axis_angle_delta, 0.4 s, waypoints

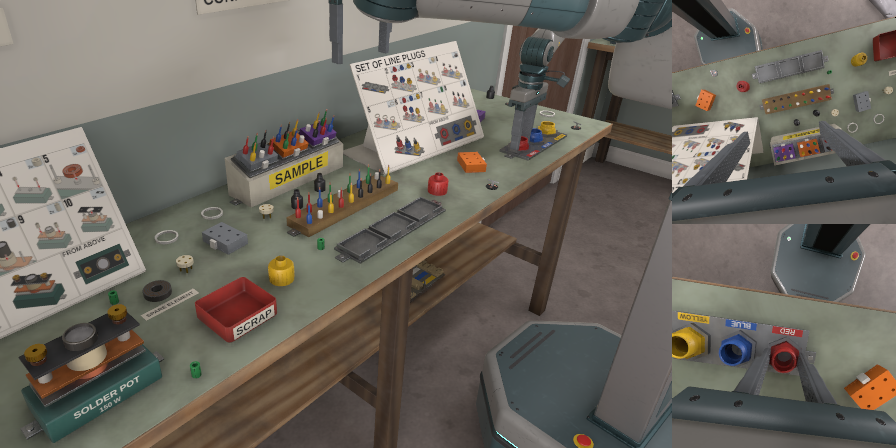R 416 -114 29, 0 0 -100, -8 100 0, 49. L 526 428 353, 0 0 -100, 0 100 0, 128. Base. Camera -352 1273 651, 64 -57 -52, -66 -75 0

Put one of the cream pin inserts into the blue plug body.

right position: -0.1 0.0 1.7; gripper: 6.2
left position: 0.9 3.7 -4.6; rotation: -0.02 0.06 -1.00 3.2; gripper: 8.8
